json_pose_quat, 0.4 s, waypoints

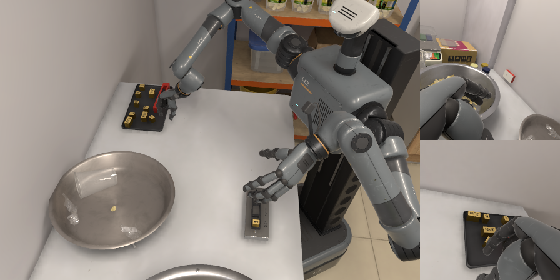R 519 -397 94, 18 13 -97, 45 -89 -4, 17, tips 17 23 124, 26 69 125, 6 44 75, -13 40 67. L 479 221 417, 53 -57 -62, -70 -71 6, 96, tips 17 13 122, 29 -106 123, 6 -107 125, -18 -107 121. Base. Camera 815 662 1109, -29 -62 -73, -91 41 1
{"right": {"position": [0.519, -0.397, 0.094], "rotation": [0.044, -0.967, -0.228, -0.104], "gripper": 0.017, "thumb": [0.017, 0.023, 0.124], "index": [0.026, 0.069, 0.125], "middle": [0.006, 0.044, 0.075], "ring": [-0.013, 0.040, 0.067]}, "left": {"position": [0.479, 0.221, 0.417], "rotation": [0.188, 0.838, -0.330, 0.391], "gripper": 0.096, "thumb": [0.017, 0.013, 0.122], "index": [0.029, -0.106, 0.123], "middle": [0.006, -0.107, 0.125], "ring": [-0.018, -0.107, 0.121]}, "base": [0.000, 0.000, 0.000]}

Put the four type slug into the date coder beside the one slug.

{"right": {"position": [0.547, -0.546, 0.092], "rotation": [0.038, -0.975, -0.194, -0.103], "gripper": 0.018, "index": [0.025, 0.070, 0.125], "middle": [0.006, 0.043, 0.075]}}
